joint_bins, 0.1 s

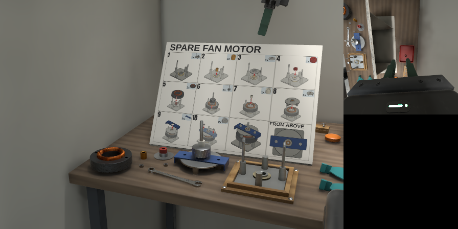R joints -30 49 43 12 82 -66, 652 324 293, -2 24 -97, 100 9 0, 28. Torso joints 527. Base. Camera -423 157 383, 88 37 -30, 38 -92 -2

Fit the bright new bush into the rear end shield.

120 123 134 123 127 135 65 128 128 128 128
